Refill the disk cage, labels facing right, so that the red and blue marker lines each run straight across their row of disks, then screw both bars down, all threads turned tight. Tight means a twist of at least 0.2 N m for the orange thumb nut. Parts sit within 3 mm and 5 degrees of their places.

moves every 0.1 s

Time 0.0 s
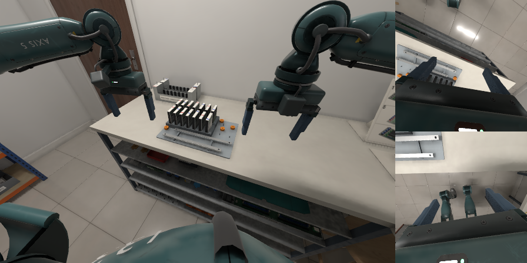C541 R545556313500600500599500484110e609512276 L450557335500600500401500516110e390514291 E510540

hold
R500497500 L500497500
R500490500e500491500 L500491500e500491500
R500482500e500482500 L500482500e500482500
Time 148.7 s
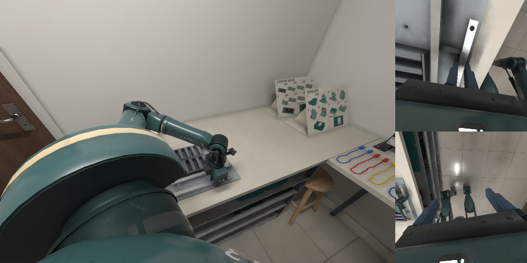C537 R592558257501600500560500420110e612515185 L518629333500600500535500406015e446554348 E554536

hold
L500499500
L500492500
L499481501
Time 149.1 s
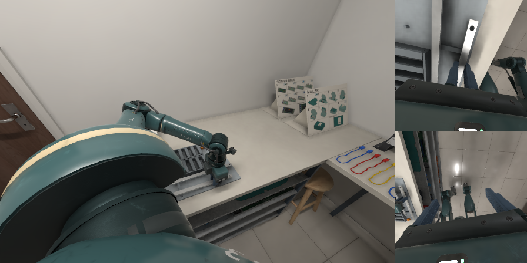C537 R592558257501600500560500420110e612515185 L518627333500600500534500406014e446554348 E554536

L497466502
L494455504
L486452511
L476456518
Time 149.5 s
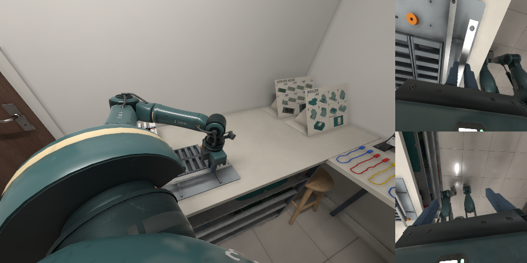C537 R592558257500600500560500420110e612515185 L513608336500600500534500406014e440548347 E554536

L468465524
L463474528
L459482531e461484476
L456488533e464489474
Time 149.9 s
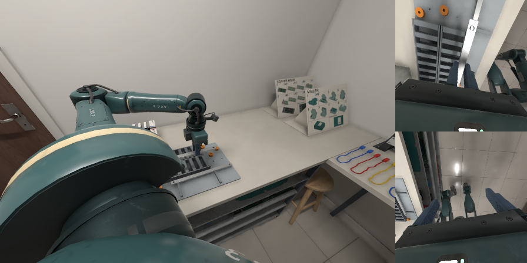C537 R592557257500600500560500420110e612514185 L496597349500600500534500406014e424538338 E554536

L456493533500499500500
L456497533
L455499534
L455500534
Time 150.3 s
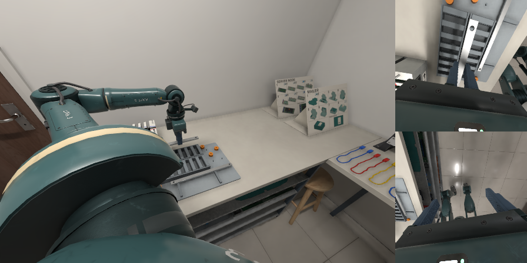C537 R592557257501600500560500420110e612515185 L477596363501600500535499406014e412535327 E554536

L455500534
L456500534e491500489
L456499533
L456499533
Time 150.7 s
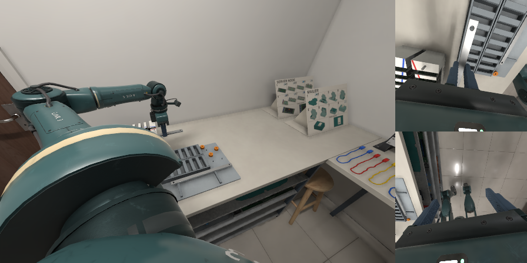C537 R592558257501600500560500420110e612515185 L457597378501600500535499406014e408534321 E554536

L456500533500499501500
L456500534
L456500534
L456500534e508506511
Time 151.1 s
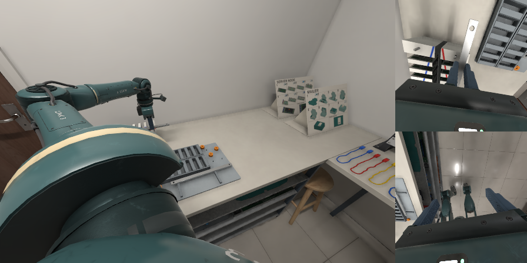C537 R592558257501600500560500420110e612515185 L437597393500600499536499407014e409533323 E554536

L456499534e510509512
L457500533
L460501532501499501500
L464503530
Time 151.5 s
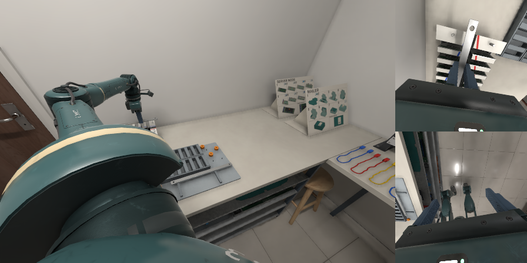C537 R592557257501600500560500420110e612515185 L419596407501600500537500407014e415536330 E554536

L475507520
L488511511
L496508505
hold
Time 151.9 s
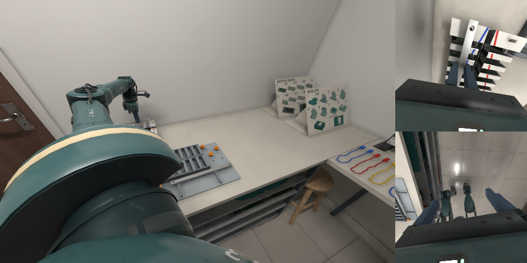C537 R592557257501600500560500420110e612515185 L413600411500600500537500407014e422539336 E554536

hold
L500500499
hold
L500500500
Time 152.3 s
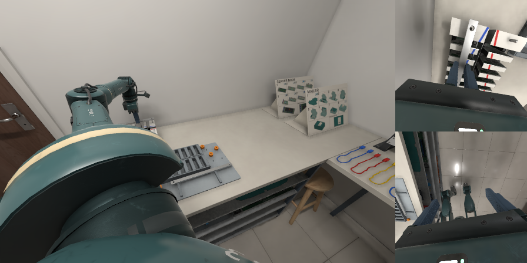C537 R592557257501600500560500420110e612515185 L413600411500600500537500407014e421539336 E554536

L500501500
L500502500
L500502499
L500502499
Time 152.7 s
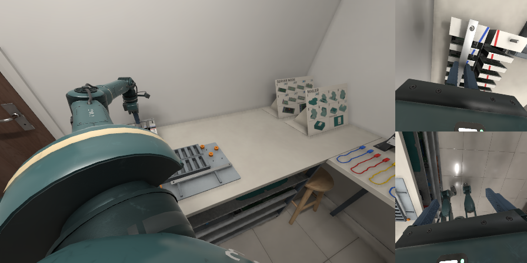C537 R592557257501600500560500420110e612515185 L413601411500600500537500407014e421539336 E554536

L499502499
L500502500
L500502500
L500502500500499500500
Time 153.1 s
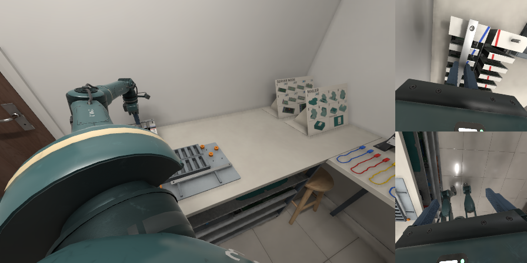C537 R592557257501600500560500420110e612515185 L413602411500600500537500407014e421539336 E554536

L500501500500500500500
L500501501
L500503500
L500504499
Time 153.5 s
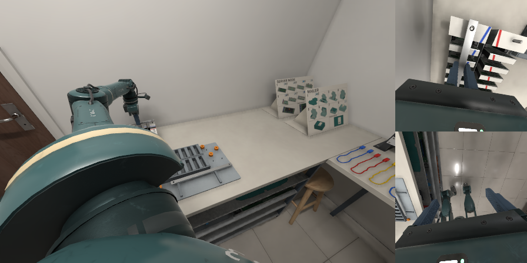C537 R592557257501600500560500420110e612515185 L413603411500600500537500407014e422539336 E554536

hold
L500500500
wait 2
L500504500
L500507500
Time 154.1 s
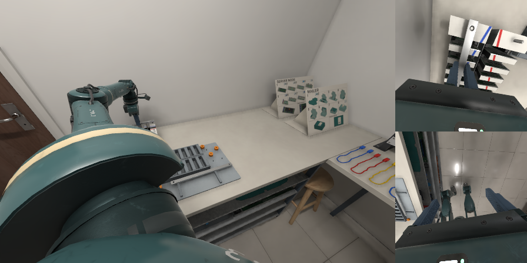C537 R592557257501600500560500420110e612515185 L413604411500600500537500407014e422539336 E554536

L500509500
L500508500
L500505500
hold
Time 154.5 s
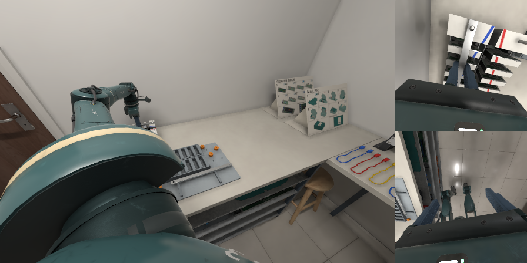C537 R592557257500600500560500420110e612515185 L413607411500600500537500407014e422540337 E554536

hold
L500503500499500500510
L500503500500500500509
L500503500500500500500
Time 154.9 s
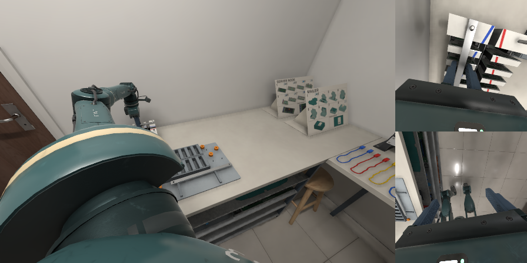C537 R592557257500600500560500420110e612515185 L413607411500600500537500407023e422540337 E554536

hold
L500502501
L500495501
L501487500
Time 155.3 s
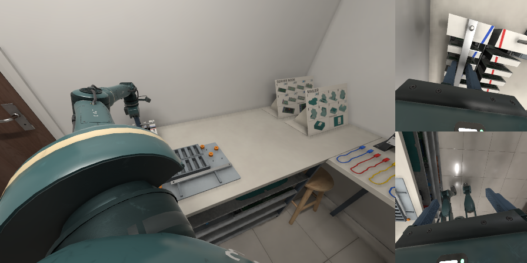C537 R592557257501600500560500420110e612515185 L413606411500600500537500407023e422539337 E554536

L506477497
L513471493
L525478486
L538489479e481493482
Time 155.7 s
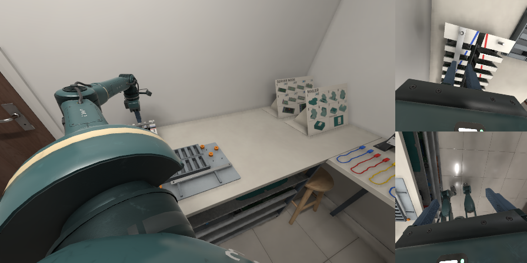C537 R592557257501600500560500420110e612515185 L419596407500600500537500407023e417536332 E554536

L545497475e484496484
L547499474e489498489
L548500474
L547501474
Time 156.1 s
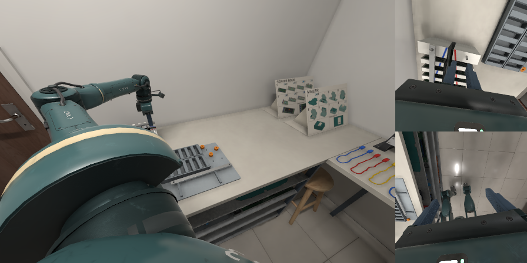C537 R592557257501600500560500420110e612515185 L439595397499600501537501407023e412535326 E554536

L547501474
L547501475
L547501475
L548500475
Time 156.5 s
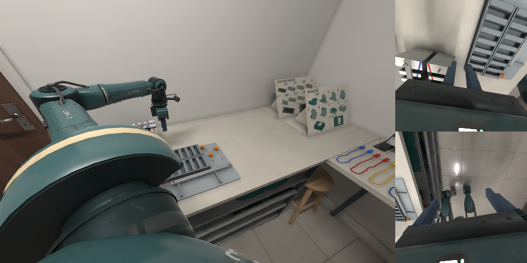C537 R592557257501600500560500420110e612515185 L457595387499600501537501407023e412534327 E554536

L547500475
L547501474
L547504474
L546507475
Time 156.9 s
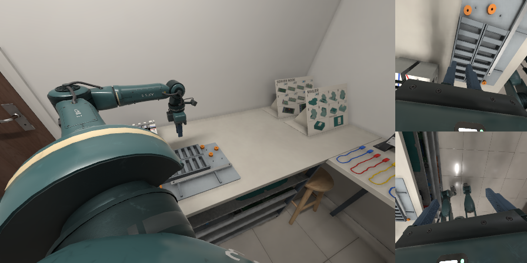C537 R592557257501600500560500420110e612515185 L480596374500600500537501407023e418536332 E554536

L545513476
L543518477
L541523477
L540526478
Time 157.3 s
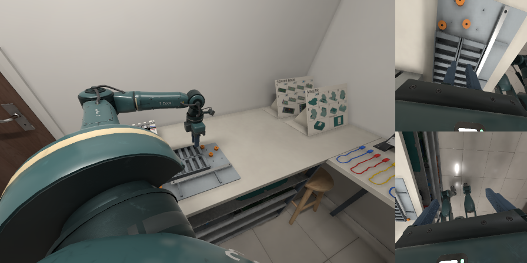C537 R592557257501600500560500420110e612515185 L499603364500600500537500407023e428541341 E554536

L540530478
L538531480
L536530481500501500500e533513514
L533528482e531512511
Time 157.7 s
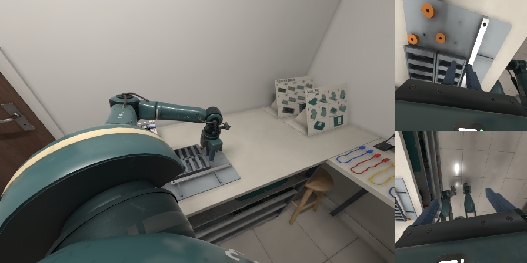C537 R592557257501600500560500420110e612515185 L516616355499600500536500407023e442548348 E554536

L526520487
L515513492
L507506496
L502502499500500499500
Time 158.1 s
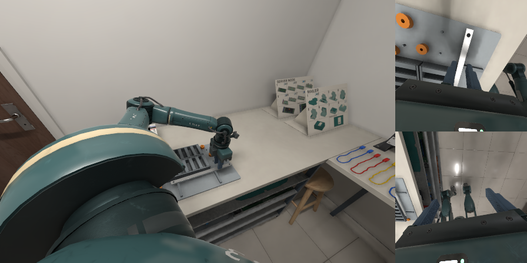C537 R592557257501600500560500420110e612515185 L524623351499600500536500407023e450552350 E554536

L500500500
hold
L500501500
L500506500
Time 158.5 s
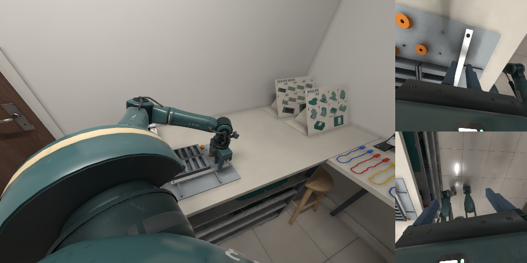C537 R592557257501600500560500420110e612515185 L524623351500600500536500407023e450552350 E554536

L499512499
L499514499
L500513500
L500508500
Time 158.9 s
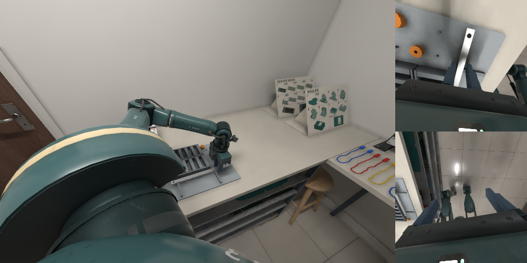C537 R592557257501600500560500420110e612515185 L524628351500600500536500407023e451553350 E554536

hold
hold
L500500500500500500477
hold
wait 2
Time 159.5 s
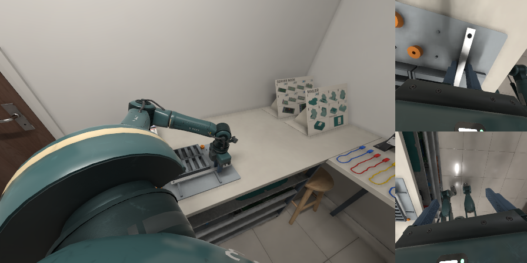C537 R592557257501600500560500420110e612515185 L524629350500600500536500407023e451553350 E554536

hold
hold
L500498500
L500491500
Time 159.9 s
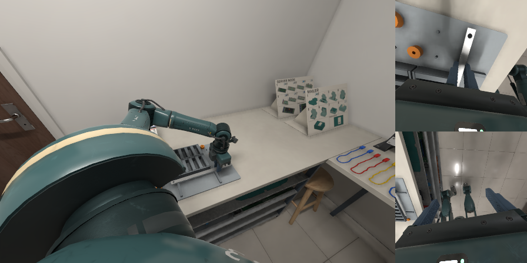C537 R592557257501600500560500420110e612515185 L524629350500600500536500407014e451553350 E554536

L500481500
L497467501
L493455503
L482452507
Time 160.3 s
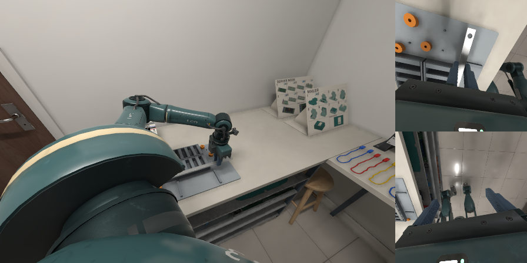C537 R592557257501600500560500420110e612515185 L522615351501600500536500407014e447549349 E554536

L472456511
L462465515
L456474517
L451482519
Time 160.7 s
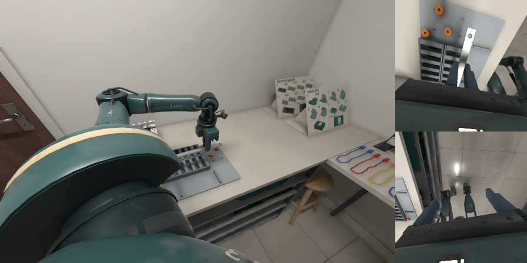C537 R592557257500600500560500420110e612515185 L507600357501600500536500407014e432542343 E554536

L449488520
L448493521
L448497521e469491474
L448499520
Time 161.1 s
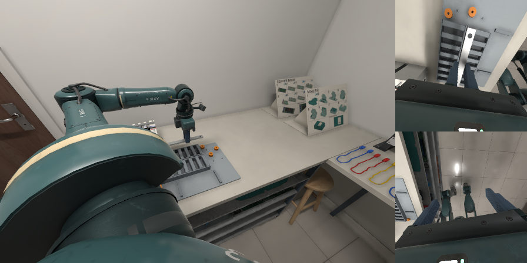C537 R592557257500600500560500420110e612515185 L485596366501600500536500407014e417537332 E554536

L448500521
L448500521
L448500520
L448500520e487496482
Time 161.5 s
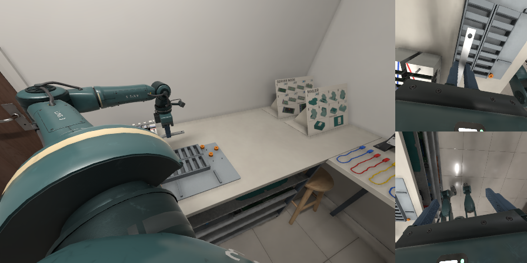C537 R592557257500600500560500420110e612515185 L462596375501600500536500407014e408533321 E554536

L448500521e490500486
L448499521
L449500520
L450502519500499501500
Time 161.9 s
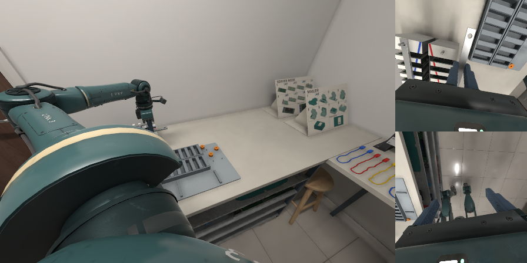C537 R592557257501600500560500420110e612515185 L439596384501600500536500407014e405533317 E554536

L454503518
L469508513
L485511506
L495508502
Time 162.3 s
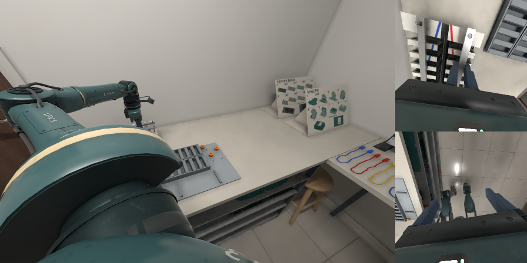C537 R592557257501600500560500420110e612515185 L425600389500600500537500407014e405533317 E554536

hold
hold
hold
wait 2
L501500500
